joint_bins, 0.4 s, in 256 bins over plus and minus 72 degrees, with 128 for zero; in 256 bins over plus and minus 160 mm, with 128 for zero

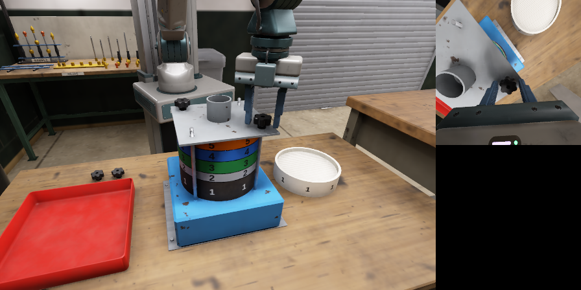R joints 22 38 23 83 -16 63 -124, 632 -71 273, -1 0 -100, 79 61 -1, 45. Torso joints 545. Base. Camera 943 -386 461, -72 48 -50, 55 83 1

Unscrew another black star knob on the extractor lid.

115 126 108 128 141 126 204 105 128 128 128 128
